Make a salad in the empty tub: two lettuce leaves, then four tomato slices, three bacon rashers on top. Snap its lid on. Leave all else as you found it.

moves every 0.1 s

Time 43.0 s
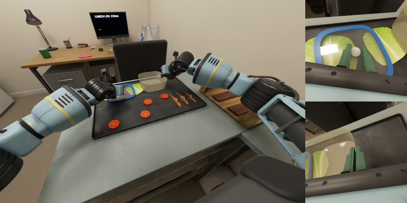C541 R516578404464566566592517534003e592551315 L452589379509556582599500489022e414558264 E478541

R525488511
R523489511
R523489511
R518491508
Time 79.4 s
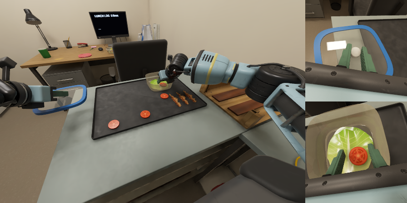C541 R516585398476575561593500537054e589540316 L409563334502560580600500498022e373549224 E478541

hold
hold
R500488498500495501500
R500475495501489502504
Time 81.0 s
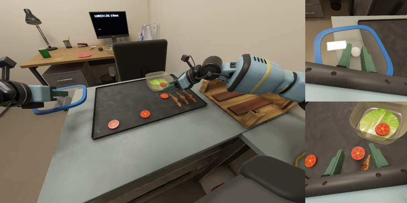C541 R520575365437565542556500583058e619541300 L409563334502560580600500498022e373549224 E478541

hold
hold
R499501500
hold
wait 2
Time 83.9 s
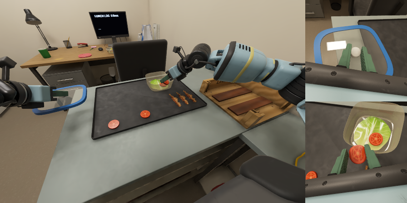C541 R515570375447572546566501575039e606536309 L409563334502560580600500498022e373549224 E478541

R496498529498505498500
R499501510
hold
R501500500501500500503
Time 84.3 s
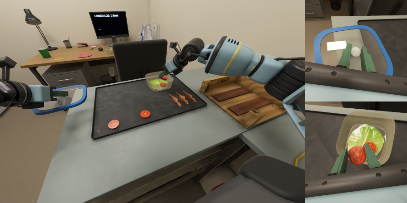C541 R514568386452574546570501571039e600535312 L409563334502560580600500498022e373549224 E478541

R500501500
hold
R500500502500500500497
R498501515499502499500
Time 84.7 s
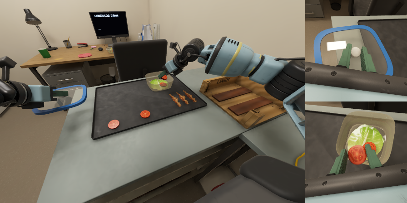C541 R514568386452574547570501571040e600535312 L409563334502560580600500498022e373549224 E478541

R497502530498505498500
R495503537498506498500
R496503536498506498500
R497503532498506498500
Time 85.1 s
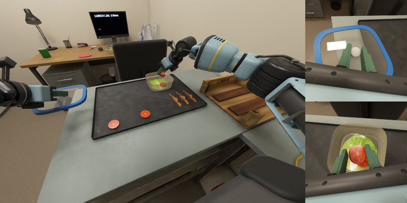C541 R512570400458577548576501565040e586535316 L409563334502560580600500498022e373549224 E478541

R497503527499506498500
R498502516499504498500
hold
hold
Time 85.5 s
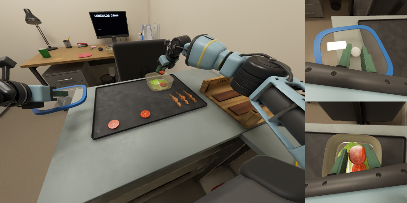C541 R512571407462579548579501561040e576535318 L409563334502560580600500498022e373549224 E478541

R500499500501500500500
hold
R500500500
hold
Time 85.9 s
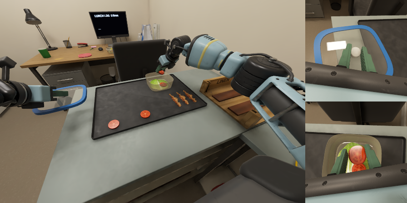C541 R511570407462579549579500561040e577535318 L409563334502560580600500498022e373549224 E478541

R500509500
R500523500
R500531500
R500529501
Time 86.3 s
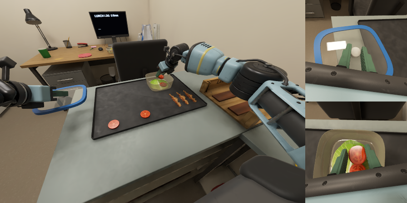C541 R511580407462579549579500561040e577539318 L409563334502560580600500498022e373549223 E478541

R501521500501500500500
R501512500501500500514
R500506500
hold
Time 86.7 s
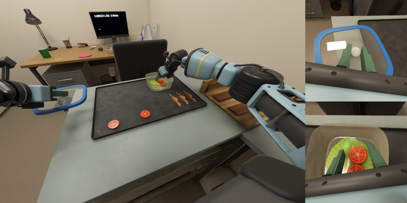C541 R511585408462578550579500561054e578542318 L409563334502560580600500498022e373549224 E478541

hold
hold
hold
hold
hold
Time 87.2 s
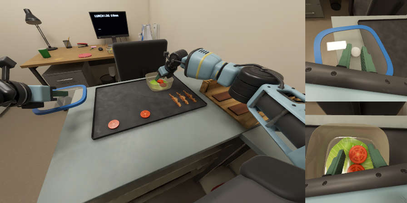C541 R511585408462578550579500561054e578542318 L409563334502560580600500498022e373549224 E478541

R499487497500501500504
R498475491501501501500
R495470478502501501500e521482495
R492475465502501501500e525482494
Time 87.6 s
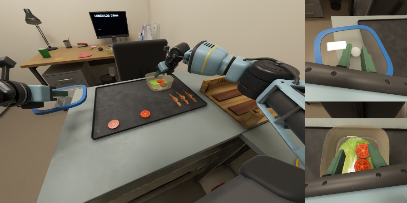C541 R510576403462577551580499560054e583537317 L409563334502560580600500498022e373549224 E478541

R490481457501502501500
R489488454501502502500
R488496452501501502500
R488498451502501501500
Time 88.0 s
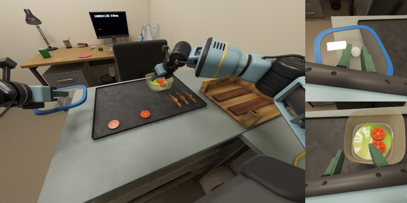C541 R505571381462574555582500558058e593534314 L409563334502560580600500498022e373549224 E478541

R488500451502501501500
R488502451501502501500e507497497
R488503452501502501500e504495498
R487504452501501501500
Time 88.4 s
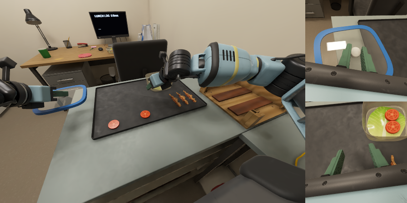C541 R500571359462572558583499555058e597532313 L409563334502560580600500498022e373549224 E478541

R488504452501501501500
R488505452502501501500
R488506454502502501500e488500505
R489506457501502502500e485498505
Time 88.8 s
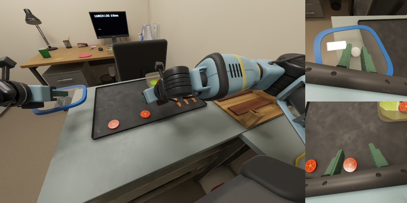C541 R495573339462569561584500553058e594532314 L409563334502560580600500498022e373549224 E478541

R491505465501501501500
R494505474501501501500
R497503486
R499501496
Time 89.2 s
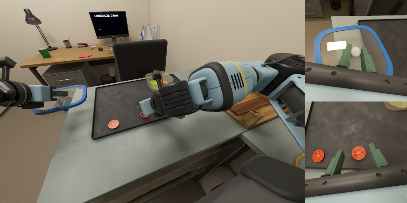C541 R493575329461568562585500552058e589533316 L409563334502560580600500498022e373549224 E478541

hold
hold
R497514505
R494528509
R494532509e494515503
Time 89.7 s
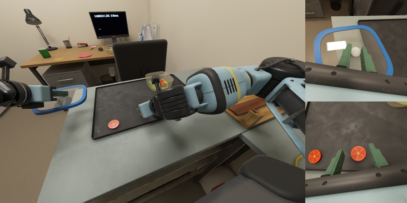C541 R492581331462568562585500552058e587536316 L409563334502560580600500498022e373549224 E478541

R495526507
R497519504
R499513502
R500507501
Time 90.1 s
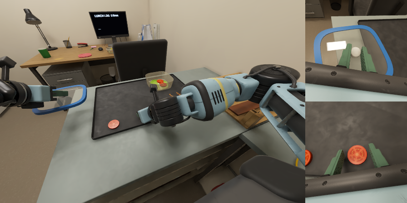C541 R490589333461568562585500552058e586541317 L409563334502560580600500498022e373549224 E478541

R500504500
hold
R500502500500500499500
R501502500500500499482
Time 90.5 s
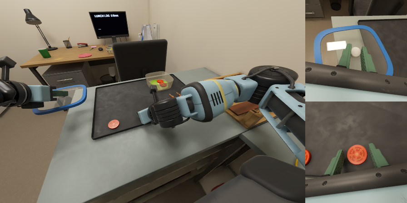C541 R490590333461568563585500553058e585541317 L409563334502560580600500498022e373549224 E478541

R501502500
hold
hold
hold
hold
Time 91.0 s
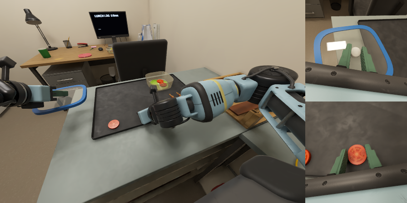C541 R490590333461568563585500553041e586541317 L409563334502560580600500498022e373549224 E478541

R501488502
R501474504498501499500e503483499
R503463512498502499500e504475497
R506461522498502499500
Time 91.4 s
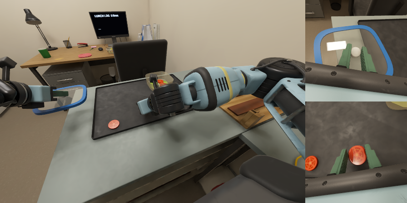C541 R491579337463570562586500551040e587536317 L409563334502560580600500498022e373549224 E478541

R509468532498502499500
R511479540498502499500
R512488545499502500500
R512495546499502500500e507500498
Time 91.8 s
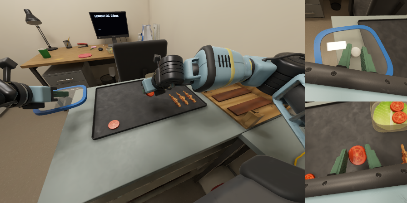C541 R496571355466572561588500548040e591532315 L409564334502560580600500498022e373549224 E478541

R513500547498502499500e503499499
R513500547498502499500
R513500547499502499500
R513501546499502499500
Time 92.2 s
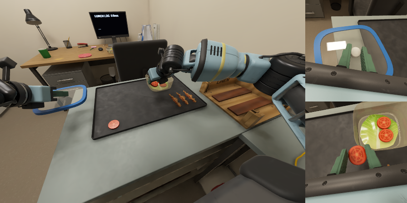C541 R501571373469574560589500546040e591532315 L409563334502560580600500498022e373549224 E478541

R512500545499502499500
R511500542499502500500
R510500534499502500500
R508500525499502499500
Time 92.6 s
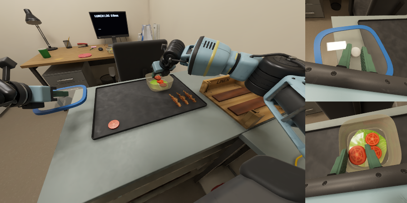C541 R506571392471576559590500543040e586534316 L409563334502560580600500498022e373549224 E478541

R503499513
hold
hold
hold
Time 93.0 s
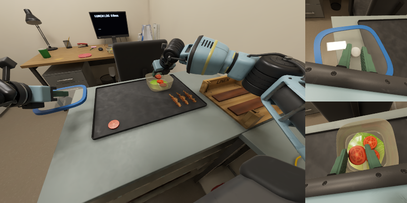C541 R507571394472576559590500543040e584534317 L409563334502560580600500498022e373549224 E478541

R500514500e501502500
R500527500
R500531500
R500526500
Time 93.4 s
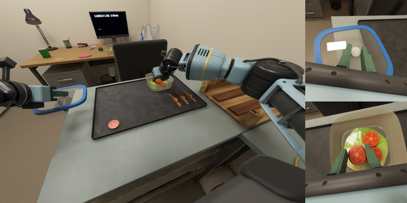C541 R507580394472576559590500543040e584537317 L409563334502560580600500498022e373549224 E478541

R500518499
R501510499501500500514
R500504500
hold
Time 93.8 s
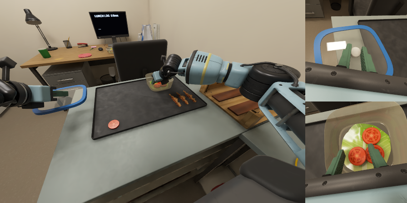C541 R506585394472575560590500543054e585539317 L409563334502560580600500498022e373549224 E478541

hold
hold
hold
hold
R500487499500500501500
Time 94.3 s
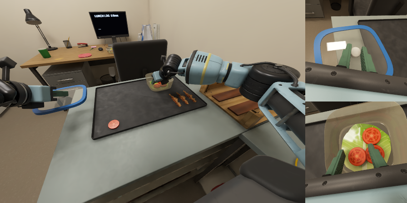C541 R506585394472575560590500543054e585539317 L409563334502560580600500498022e373549224 E478541

R499472497500499501504
R495460492501498501500
R491457485e503480497
R486459477501498501500e502479497
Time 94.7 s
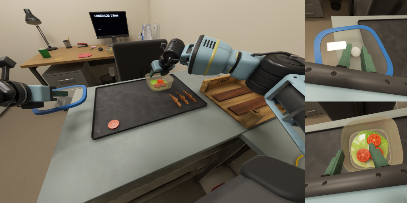C541 R504567389470574560589501545058e586532316 L409563334502560580600500498022e373549224 E478541

R481466469502498500500e501481497
R478475463502498501500
R476484459501498501500
R475491458501498501500
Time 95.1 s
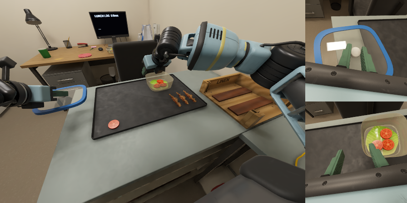C541 R494557373467572561588501548058e586527315 L409563334502560580600500498022e373549224 E478541

R473495457501498501500
R473500456501498500500e488492501
R473503457501498500500e485494502
R474506457501498501500e482495502
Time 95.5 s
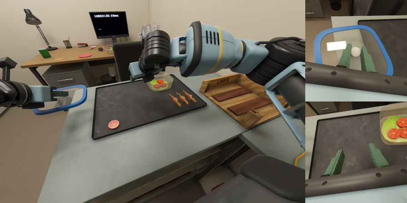C541 R484558356465571561587500550058e580524316 L409563334502560580600500498022e373549224 E478541

R474509457501497501500
R474512457
R475514458501498501500
R475517459502498501500
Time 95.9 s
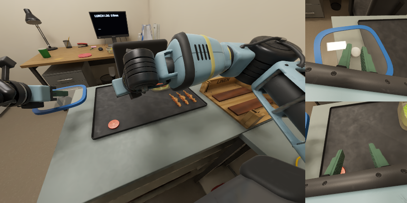C541 R472563335461568562585501553058e570524317 L409563334502560580600500498022e373549224 E478541

R476519460501498501500e468504501
R477520462501498500500e468503500
R479520465501498500500e469506499
R483518471501498501500e475508499
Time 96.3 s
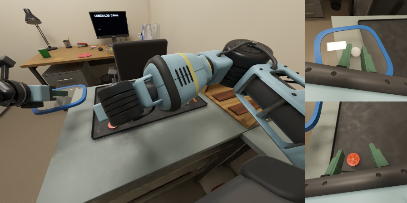C541 R462571319459567561583500555058e556525317 L409562334502560580600500498022e373548224 E478541

R488514479501498501500e482508499
R494507489e490503499
R498503497
hold
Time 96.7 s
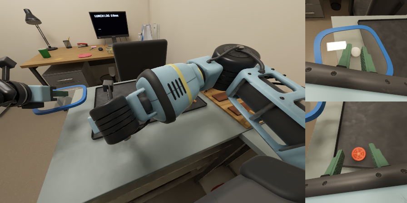C541 R460574315457566562583501556058e551528317 L409563334502560580600500498022e373549224 E478541

hold
hold
hold
R497514504
R494528508
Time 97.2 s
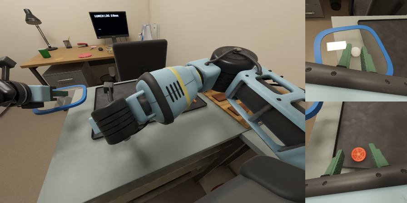C541 R459578316457566561582501557058e551529317 L409563334502560580600500498022e373549224 E478541

R493532509501499499500
R495527506e496514501
R498519503e497508500
R499512501
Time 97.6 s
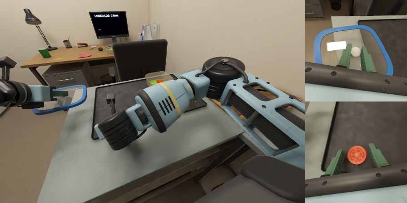C541 R457589318457566562582499557058e548536317 L409563334502560580600500498022e373549224 E478541

R499507501
R500505501
hold
hold
R500501500500500500481
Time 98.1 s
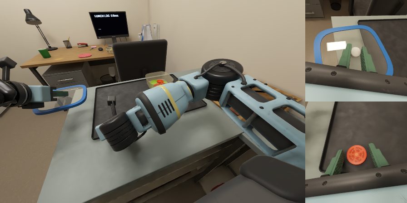C541 R457590319457566562582500557058e548537317 L409563334502560580600500498022e373549224 E478541

hold
hold
hold
hold
hold
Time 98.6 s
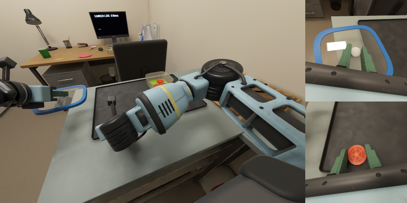C541 R457590319457566562582500557041e548537317 L409563334502560580600500498022e373549224 E478541

R502487502499501499500
R504472506498502499500
R509462517498502499500
R515463529498502499500e526477501
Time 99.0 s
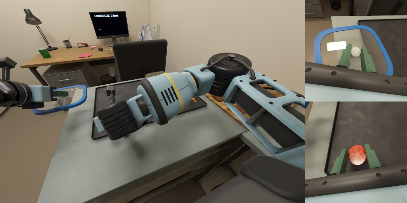C541 R459580322459568561583500556040e552532318 L409563334502560580600500498022e373549224 E478541

R520471538498502499500e530483501
R523480543498501498500e533490501
R524489547497502498500e531498501
R525493548e528500500
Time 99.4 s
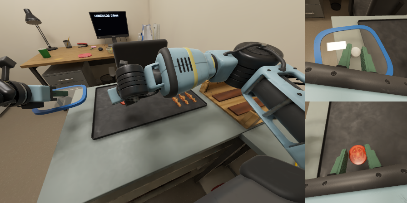C541 R468571340462571560585500553040e565527318 L409563334502560580600500498022e373549224 E478541

R526498547498502499500e525501500
R526499547498502499500
R525500547498502499500
R525499548498502499500
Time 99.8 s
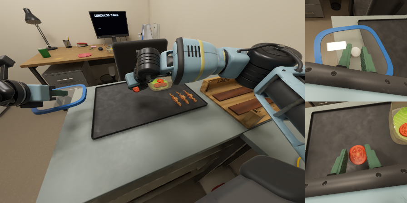C541 R479569361465573558586500551040e575528317 L409562334502560580600500498022e373549223 E478541

R526501548498502498500
R526501548498502499500e505503500
R525500547498502499500e501501500
R525499546498502499500
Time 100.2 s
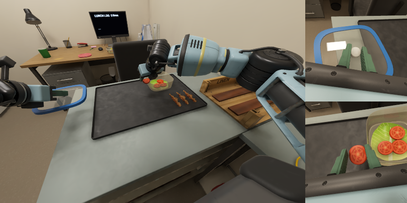C541 R490570382468576557587500549040e577530318 L409563334502560580600500498022e373549224 E478541

R524501545498502499500
R523500542498502499500
R519500534499502498500
R514500525499502499500
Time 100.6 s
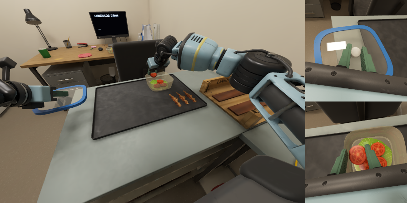C541 R500571400472579555589500546040e573532318 L409563334502560580600500498022e373549224 E478541

R507500514
hold
hold
hold
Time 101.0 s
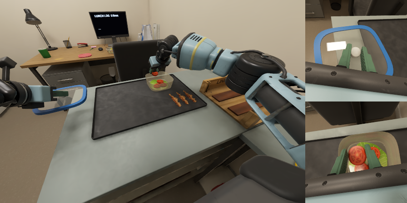C541 R502571404472579554589500545040e571533319 L409563334502560580600500498022e373549224 E478541

hold
hold
R500513500500500499500
R500527501
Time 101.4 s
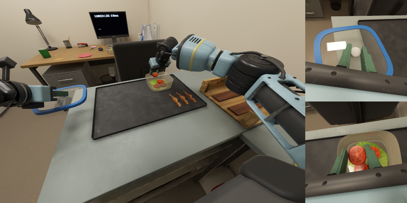C541 R502574404473579555589500545040e571534319 L409563334502560580600500498022e373549224 E478541

R499532501
R499527501501500500500
R499518500
R500510500500500500514
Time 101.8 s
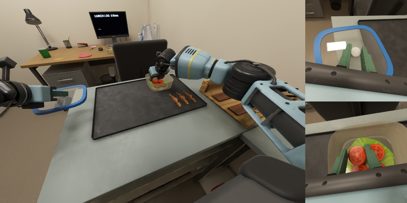C541 R502584404473579555589499545040e571539319 L409563334502560580600500498022e373549224 E478541

R500504500
hold
hold
hold
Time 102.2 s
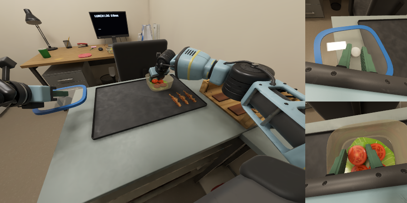C541 R502585404473579555589499545051e571540319 L409563334502560580600500498022e373549224 E478541

hold
hold
hold
hold
R501498500
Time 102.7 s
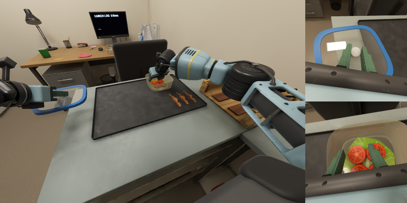C541 R502585404473579555589499545054e571540319 L409563334502560580600500498022e373549224 E478541

R502488498501501501500
R504476493502501501484
R510470482503502501500
R518472472503502502500e540482492
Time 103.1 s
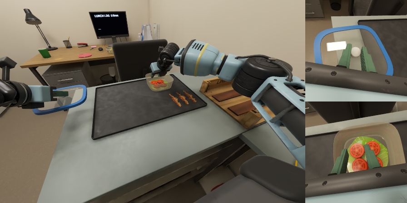C541 R505575399473576558590499543038e577535318 L409563334502560580600500498022e373549224 E478541

R523481464503502502500
R526491459502502501500
R526498458502502501500
R526502458503502501500
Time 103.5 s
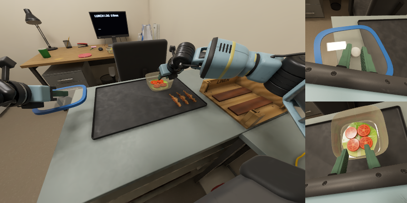C541 R516571381473573563591499540038e597532312 L409563334502560580600500498022e373549224 E478541

R526504457503502502500e540504481
R526506457502502502500e538503479
R525508460502502501500
R523508463503502501500
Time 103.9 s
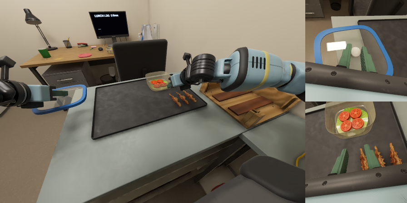C541 R527572363473569567593500538038e614534304 L409563334502560580600500498022e373549224 E478541

R519509469502502501500
R514507477502502501500
R508504488
hold
